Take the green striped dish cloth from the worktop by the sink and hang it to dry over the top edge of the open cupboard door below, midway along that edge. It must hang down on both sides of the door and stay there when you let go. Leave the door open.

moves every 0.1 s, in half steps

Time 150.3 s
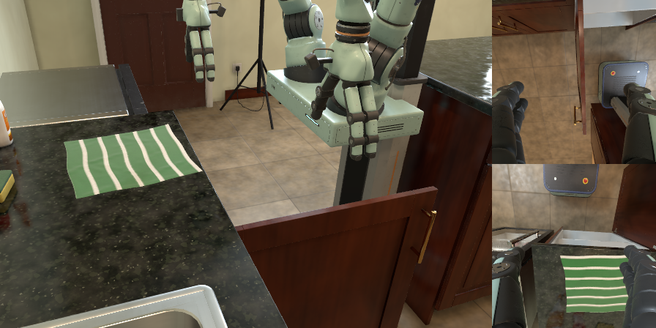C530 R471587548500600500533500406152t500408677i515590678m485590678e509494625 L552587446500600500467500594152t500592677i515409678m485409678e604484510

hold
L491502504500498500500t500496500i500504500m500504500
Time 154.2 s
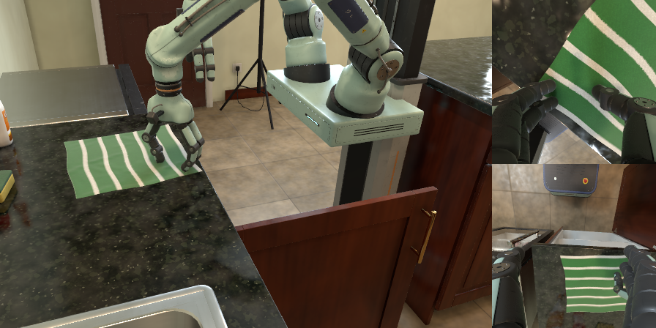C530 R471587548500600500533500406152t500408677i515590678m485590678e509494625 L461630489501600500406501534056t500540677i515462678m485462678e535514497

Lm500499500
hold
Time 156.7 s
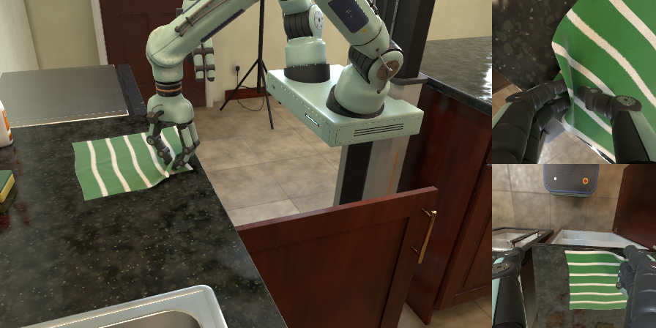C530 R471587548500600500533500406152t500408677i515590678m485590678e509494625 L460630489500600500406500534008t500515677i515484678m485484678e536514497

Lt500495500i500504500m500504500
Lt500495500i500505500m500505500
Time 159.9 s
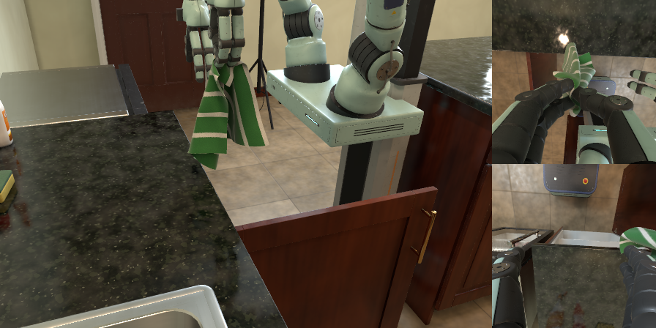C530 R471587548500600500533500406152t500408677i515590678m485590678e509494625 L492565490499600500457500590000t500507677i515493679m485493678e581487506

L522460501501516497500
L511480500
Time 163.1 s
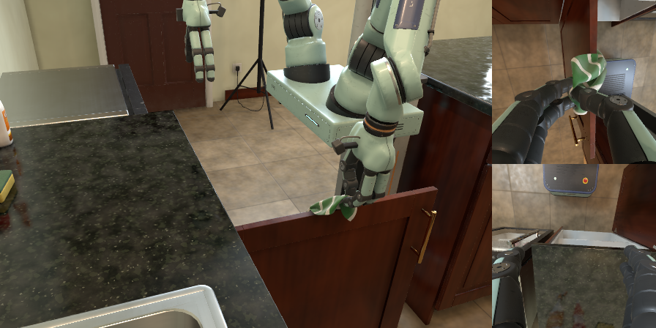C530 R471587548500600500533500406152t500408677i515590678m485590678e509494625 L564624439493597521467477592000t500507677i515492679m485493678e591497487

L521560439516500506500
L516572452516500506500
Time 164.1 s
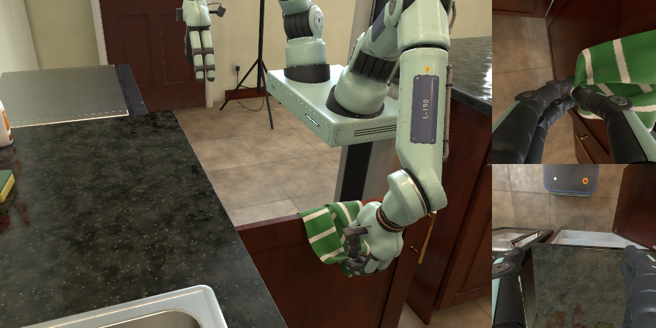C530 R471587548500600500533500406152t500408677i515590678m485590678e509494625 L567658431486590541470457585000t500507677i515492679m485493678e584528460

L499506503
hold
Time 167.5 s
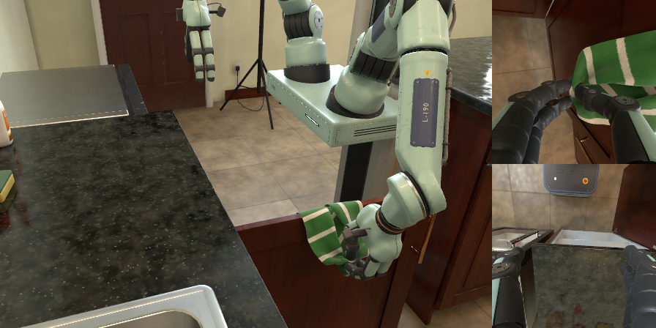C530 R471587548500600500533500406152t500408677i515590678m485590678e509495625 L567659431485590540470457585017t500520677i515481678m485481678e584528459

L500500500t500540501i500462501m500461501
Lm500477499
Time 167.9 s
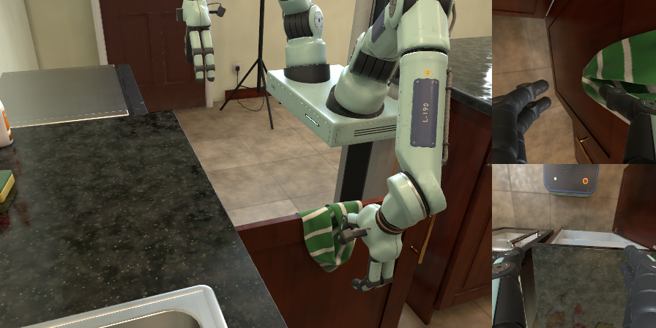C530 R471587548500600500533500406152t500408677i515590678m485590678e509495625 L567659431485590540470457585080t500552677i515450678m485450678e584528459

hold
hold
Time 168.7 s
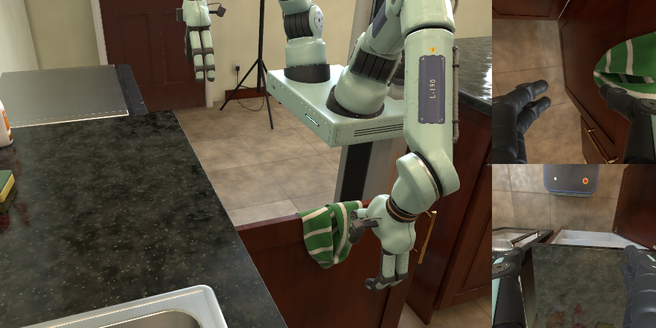C530 R471587548500600500533500406152t500408677i515590678m485590678e509495625 L571649421489595531469467589080t500552677i515449678m485450678e585523463

L508422477474500490500
L505408487471500489500
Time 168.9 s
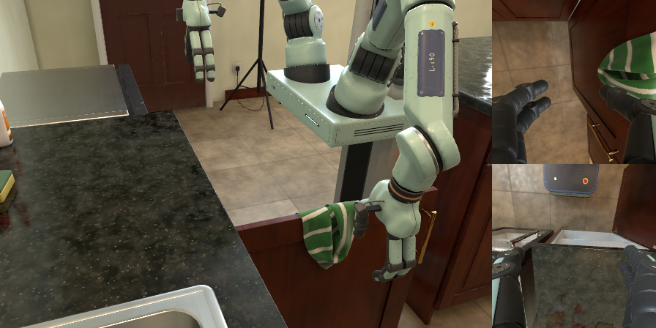C530 R471587548500600500533500406152t500408677i515590678m485590678e509495625 L572640419492598521468478592080t500552677i515449678m485450678e585515468

L501404493472500490500
L502408495474500490500
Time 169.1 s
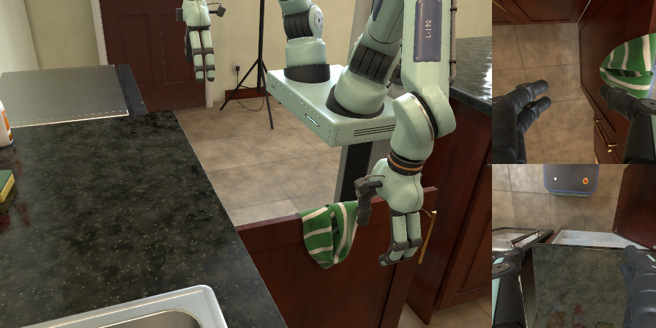C530 R471587548500600500533500406152t500408677i515590678m485590678e509495625 L572630418496599510467489594080t500552677i515449678m485450678e587506476

L501424497479500492500
L499444498486500493500
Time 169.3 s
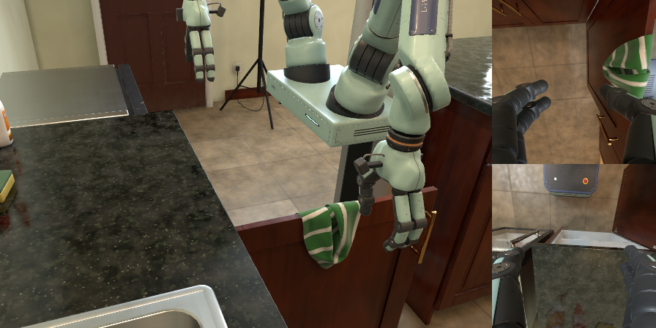C530 R471587548500600500533500406152t500408677i515590678m485590678e509495625 L572622417498600503467497594080t500552677i515449678m485450678e588500483

L501466497491500495500
L500486500
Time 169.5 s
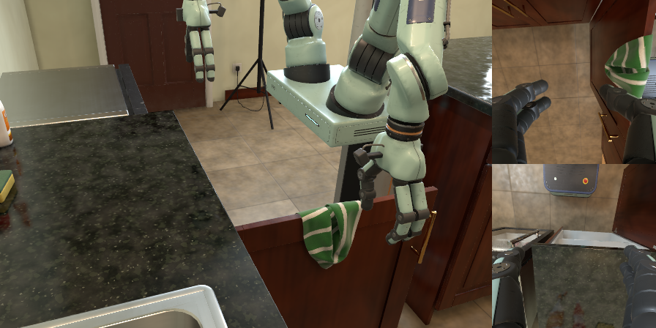C530 R471587548500600500533500406152t500408677i515590678m485590678e509495625 L572619417500600500467500594080t500552677i515449678m485450678e589497486

hold
L500500500
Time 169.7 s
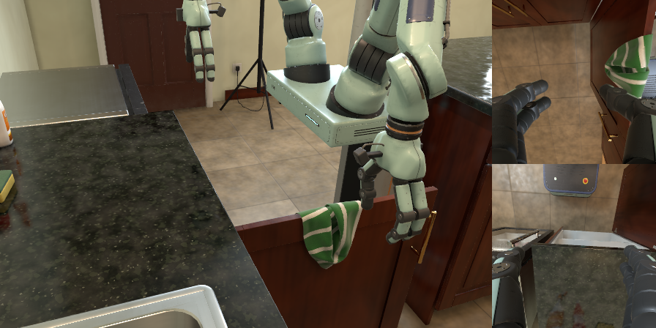C530 R471587548500600500533500406152t500408677i515590678m485590678e509495625 L572619417500600500467500594080t500552677i515449678m485450678e590497487

hold
hold
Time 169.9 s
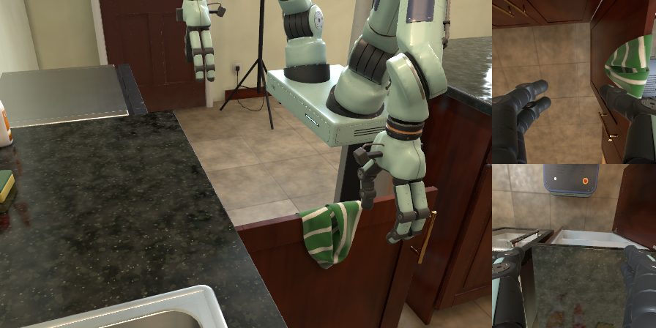C530 R471587548500600500533500406152t500408677i515590678m485590678e509495625 L572619417500600500467500594080t500552677i515449678m485450678e589497486

hold
hold
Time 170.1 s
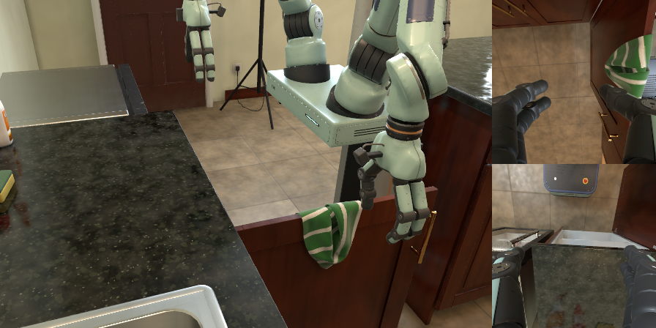C530 R471587548500600500533500406152t500408677i515590678m485590678e509495625 L572619417500600500467500594080t500552677i515449678m485450678e589497486

hold
hold
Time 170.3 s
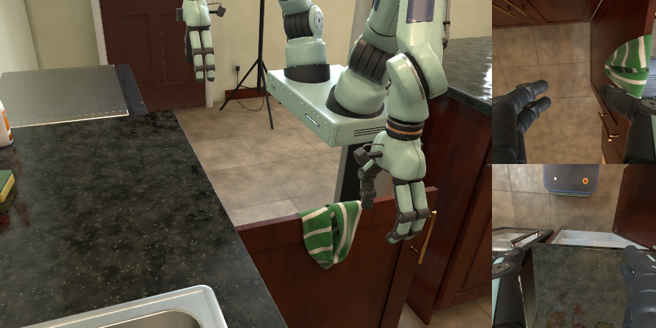C530 R471587548500600500533500406152t500408677i515590678m485590678e509495625 L572619417500600500467500594080t500552677i515449678m485450678e589497486

hold
hold
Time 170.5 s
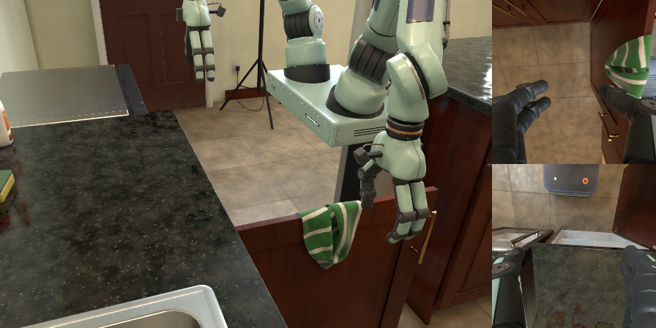C530 R471587548500600500533500406152t500408677i515590678m485590678e509495625 L572619417500600500467500594080t500552677i515449678m485450678e589497486

done
